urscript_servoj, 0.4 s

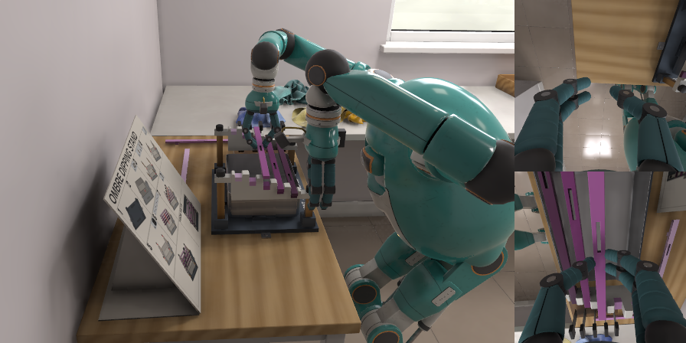R joints 132 58 -77 108 -71 90 -101, 458 -63 160, 4 4 -100, 100 1 4, 11, tips 0 -15 145, 12 13 147, -12 13 147. L joints 137 108 -78 115 -63 108 -48, 388 367 229, 0 0 -100, 1 -100 0, 27, tips 0 23 146, 12 -22 147, -12 -21 146. Torso joints 355. Base. Camera 562 1111 648, -8 -89 -44, -100 7 3
servoj([2.3105, 1.0095, -1.3419, 1.8816, -1.2366, 1.5742, -1.7611]) # right
rq_move(234) # right
set_thumb([0.000, -0.015, 0.145]) # right
set_index([0.012, 0.013, 0.147]) # right
set_middle([-0.012, 0.013, 0.147]) # right
servoj([2.3835, 1.8763, -1.3578, 2.0139, -1.0995, 1.8845, -0.8322]) # left
rq_move(200) # left
set_thumb([0.000, 0.023, 0.146]) # left
set_index([0.012, -0.022, 0.147]) # left
set_middle([-0.012, -0.021, 0.146]) # left
set_torso([0.355])
set_base([0.000, 0.000, 0.0000])

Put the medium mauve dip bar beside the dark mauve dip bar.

servoj([2.2914, 1.0089, -1.3478, 1.8935, -1.2548, 1.5575, -1.7581]) # right
rq_move(255) # right
set_thumb([0.000, 0.000, 0.139]) # right
set_index([0.012, 0.002, 0.142]) # right
set_middle([-0.012, -0.001, 0.142]) # right
set_index([0.012, -0.022, 0.146]) # left
